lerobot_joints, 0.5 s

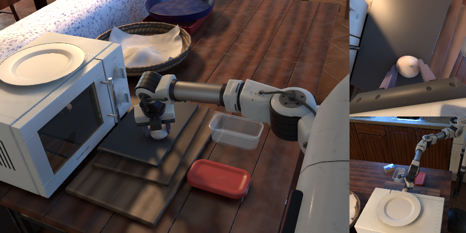R joints -43 93 -101 48 -98 75 63, 584 664 846, 31 16 -94, 50 -86 1, 54. Torso joints 594. Camera -158 212 1561, 70 37 -61, 42 -91 -6
{"j1.pos": -42.8, "j2.pos": 93.3, "j3.pos": -101.4, "j4.pos": 47.9, "j5.pos": -98.2, "j6.pos": 74.8, "j7.pos": 63.0, "grip.pos": 49, "t1.pos": 593.7}

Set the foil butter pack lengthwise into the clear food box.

{"j1.pos": -41.0, "j2.pos": 97.3, "j3.pos": -99.7, "j4.pos": 49.2, "j5.pos": -96.2, "j6.pos": 79.0, "j7.pos": 62.8, "grip.pos": 100, "t1.pos": 593.7}
